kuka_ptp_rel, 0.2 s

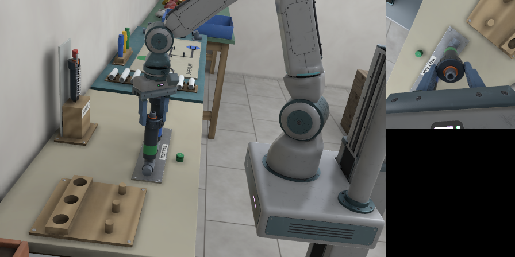R joints 26 14 27 119 -8 49 -122, 464 -8 989, -1 1 -100, 79 61 0, 53. Torso joints 504. Camera 389 1003 1469, -3 -90 -44, -99 -2 12

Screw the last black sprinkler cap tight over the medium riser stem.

PTP_REL {A1 -3.63, A2 -0.19, A3 -3.95, A4 -0.21, A5 1.02, A6 0.17, A7 22.24}
GRIP(46.7)
